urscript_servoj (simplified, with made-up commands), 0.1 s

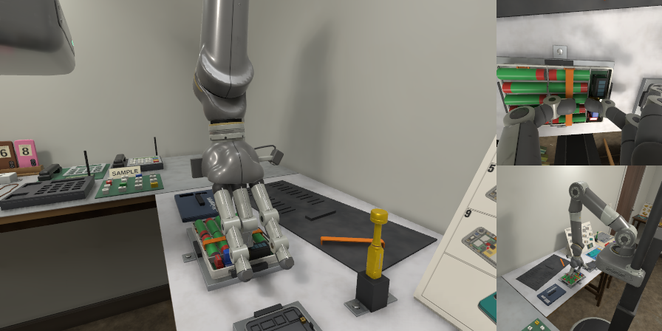R joints -8 55 -7 136 11 -10 96, 366 -30 34, -1 -12 -99, -13 -98 12, 13, tips 0 -17 154, 30 122 159, 0 19 160, -30 123 159. Torso joints 972. Camera 184 -407 270, 47 85 -24, 87 -49 -3
servoj([-0.1333, 0.9512, -0.1156, 2.3655, 0.1857, -0.1794, 1.6760])
rq_move(234)
set_thumb([0.000, -0.017, 0.154])
set_index([0.030, 0.122, 0.159])
set_middle([0.000, 0.019, 0.160])
set_ring([-0.030, 0.123, 0.159])
set_torso([0.972])

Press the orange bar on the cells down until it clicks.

servoj([-0.1615, 0.9665, -0.1332, 2.3571, 0.2011, -0.1742, 1.6789])
rq_move(204)
set_thumb([0.000, -0.034, 0.167])
set_index([0.030, 0.125, 0.156])
set_middle([0.000, 0.021, 0.160])
set_ring([-0.030, 0.125, 0.157])
set_torso([0.971])
